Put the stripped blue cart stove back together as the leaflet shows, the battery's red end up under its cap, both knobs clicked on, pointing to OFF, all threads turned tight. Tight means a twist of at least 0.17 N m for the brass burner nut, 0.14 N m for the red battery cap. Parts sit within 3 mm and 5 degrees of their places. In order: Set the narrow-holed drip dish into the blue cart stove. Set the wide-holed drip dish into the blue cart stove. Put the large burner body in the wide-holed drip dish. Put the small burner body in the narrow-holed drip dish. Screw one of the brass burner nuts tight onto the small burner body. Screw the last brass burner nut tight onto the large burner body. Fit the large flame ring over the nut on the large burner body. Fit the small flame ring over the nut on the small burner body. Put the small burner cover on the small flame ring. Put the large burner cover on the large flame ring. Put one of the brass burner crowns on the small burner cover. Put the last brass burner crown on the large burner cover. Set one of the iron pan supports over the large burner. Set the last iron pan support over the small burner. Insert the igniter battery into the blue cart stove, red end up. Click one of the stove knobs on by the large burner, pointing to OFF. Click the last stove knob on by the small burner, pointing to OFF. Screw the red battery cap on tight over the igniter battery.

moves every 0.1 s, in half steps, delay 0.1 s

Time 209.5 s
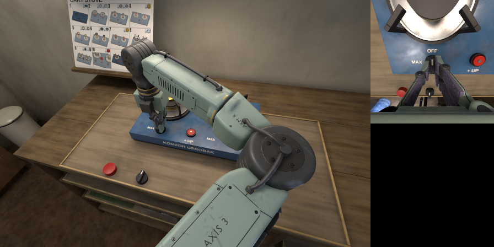C547 R468612353500600501596500473011e529566289

R498502501
R498498501
R498496501
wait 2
R500500500
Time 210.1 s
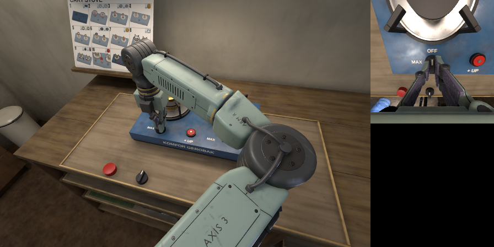C547 R468612353500600500596500473011e529565288

hold
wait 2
R500500500500500500512
hold
hold
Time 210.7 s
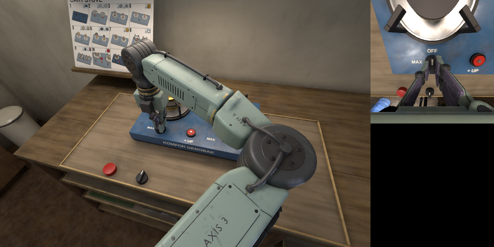C547 R468612353500600500596500473015e529565288

hold
R500496500
R498484501
R497472497500498500503
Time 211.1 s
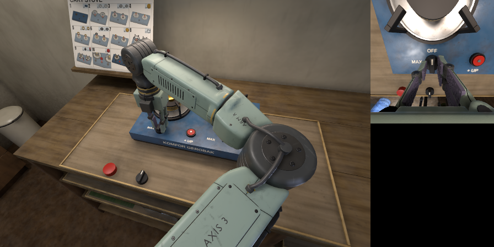C547 R468612353500600500596500473023e529565288

R493464485
R488470466500500500500
R480490441e513488481
R471508419
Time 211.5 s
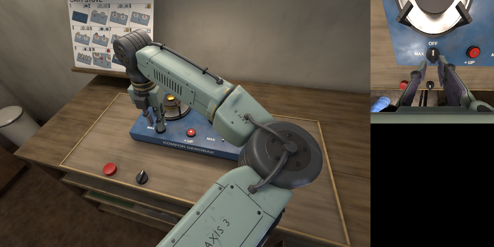C547 R466606348500600500596500473026e530563288

R469520411
R467528407498502501500
R467534407e518512478
R469538411e515510481
